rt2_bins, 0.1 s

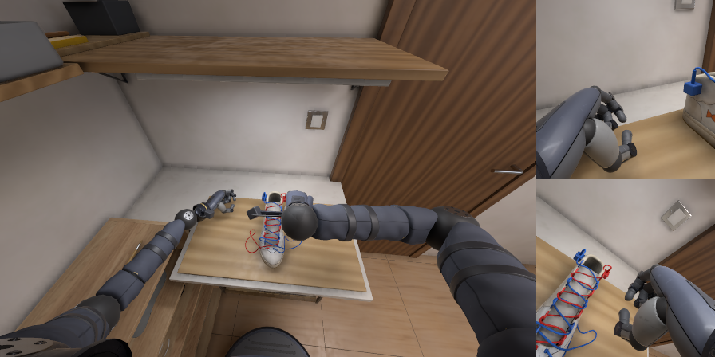R 469 -44 1073, 17 -6 -98, 98 -7 18, 5, tips 17 32 106, 18 62 108, 7 43 74, -10 41 65, -22 39 60. L 610 192 923, 31 -62 -72, -91 1 -41, 5, tips 17 -32 106, 18 -62 108, 7 -43 74, -10 -40 66, -21 -39 60. Base. Camera 131 6 1561, 71 6 -70, 8 -100 0

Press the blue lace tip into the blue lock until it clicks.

0 127 128 128 128 128 128 240 128 128 128 128 128 128 128 128 128 128 128 128 128 128 128 128 128 128 128 128 128 240 128 128 128 128 128 128 128 128 128 128 128 128 128 128 128 128 128 128
